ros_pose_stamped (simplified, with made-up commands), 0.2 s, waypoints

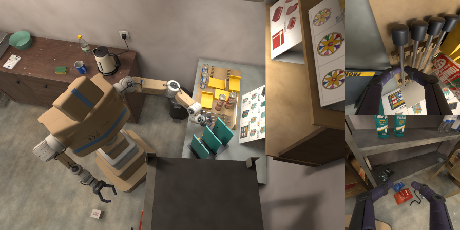R 333 -250 792, 85 11 -52, 17 -98 6, 40, tips 0 -29 146, 0 28 147. L 479 620 849, 28 55 -79, -50 78 37, 5, tips 0 11 146, 0 -10 147. Base. Camera 724 -35 2306, -31 31 -90, 72 69 -1
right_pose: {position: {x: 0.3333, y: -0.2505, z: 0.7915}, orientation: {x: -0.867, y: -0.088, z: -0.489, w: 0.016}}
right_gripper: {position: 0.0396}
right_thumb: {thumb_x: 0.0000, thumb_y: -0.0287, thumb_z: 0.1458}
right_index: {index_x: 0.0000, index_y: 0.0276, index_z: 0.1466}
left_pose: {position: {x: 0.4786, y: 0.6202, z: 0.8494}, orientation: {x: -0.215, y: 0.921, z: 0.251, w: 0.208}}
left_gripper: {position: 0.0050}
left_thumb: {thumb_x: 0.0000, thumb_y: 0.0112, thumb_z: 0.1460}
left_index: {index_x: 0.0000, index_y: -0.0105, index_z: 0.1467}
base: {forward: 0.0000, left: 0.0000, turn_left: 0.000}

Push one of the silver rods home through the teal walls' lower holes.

right_pose: {position: {x: 0.3335, y: -0.2510, z: 0.7915}, orientation: {x: -0.867, y: -0.088, z: -0.489, w: 0.016}}
right_gripper: {position: 0.0392}
right_thumb: {thumb_x: 0.0000, thumb_y: -0.0281, thumb_z: 0.1459}
right_index: {index_x: 0.0000, index_y: 0.0281, index_z: 0.1461}
left_pose: {position: {x: 0.4791, y: 0.6199, z: 0.8492}, orientation: {x: -0.211, y: 0.921, z: 0.250, w: 0.210}}
left_gripper: {position: 0.0000}
left_thumb: {thumb_x: 0.0000, thumb_y: 0.0049, thumb_z: 0.1433}
left_index: {index_x: 0.0000, index_y: -0.0022, index_z: 0.1427}
base: {forward: 0.0000, left: -0.0001, turn_left: 0.000}
